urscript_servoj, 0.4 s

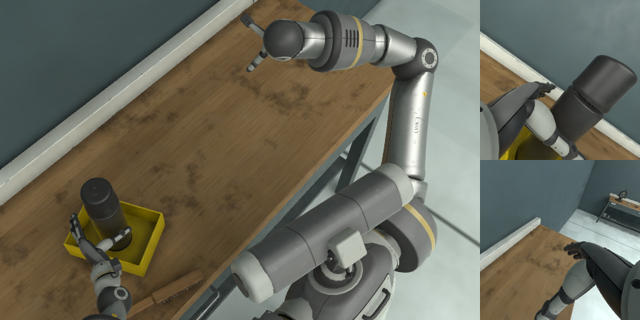R joints 165 51 -103 105 88 -115 138, 601 -283 398, 41 14 -90, 5 -99 -14, 81, tips 13 -19 100, 20 104 96, 3 108 101, -12 105 96, -27 95 80. L joints 128 68 -127 119 -38 -31 -151, 686 182 150, 45 -87 -18, -89 -46 -2, 81, tips 13 22 97, 21 -108 94, 3 -115 97, -13 -111 92, -27 -93 82. Torso joints 162. Camera 120 377 1288, 33 -40 -85, -75 -66 2
servoj([2.8840, 0.8950, -1.7997, 1.8301, 1.5424, -2.0110, 2.4084]) # right
rq_move(0) # right
set_thumb([0.013, -0.019, 0.100]) # right
set_index([0.020, 0.104, 0.096]) # right
set_middle([0.003, 0.108, 0.101]) # right
set_ring([-0.012, 0.105, 0.096]) # right
set_little([-0.027, 0.095, 0.080]) # right
servoj([2.2347, 1.1814, -2.2182, 2.0836, -0.6546, -0.5341, -2.6313]) # left
rq_move(0) # left
set_thumb([0.013, 0.022, 0.097]) # left
set_index([0.021, -0.108, 0.094]) # left
set_middle([0.003, -0.115, 0.097]) # left
set_ring([-0.013, -0.111, 0.092]) # left
set_little([-0.027, -0.093, 0.082]) # left
set_torso([0.162])

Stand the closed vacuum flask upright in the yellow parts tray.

set_index([0.020, 0.105, 0.096]) # right
set_middle([0.004, 0.108, 0.101]) # right
set_little([-0.027, 0.096, 0.081]) # right
servoj([2.3103, 1.4139, -2.2367, 2.1642, -0.6230, -0.4228, -2.7247]) # left
set_thumb([0.013, 0.023, 0.097]) # left
set_index([0.021, -0.109, 0.093]) # left
set_ring([-0.013, -0.110, 0.092]) # left
set_little([-0.029, -0.098, 0.078]) # left
